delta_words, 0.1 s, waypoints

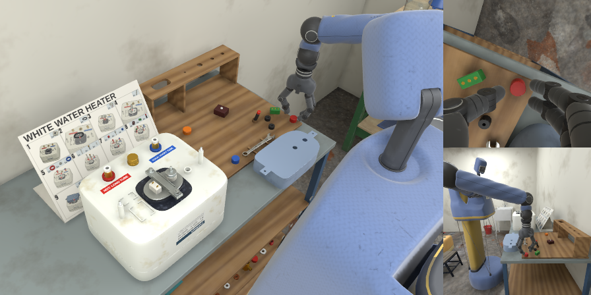R 360 1054 1302, 0 100 -1, 91 -1 -41, 36, tips 0 -30 177, 15 28 178, -15 29 178. Base. Camera 1113, 5 70 71, 100 -7 0

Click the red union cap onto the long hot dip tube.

R left 1 down 15 away 1 tipaway 0 close 1t500499500i500500500m500500499 B500499500
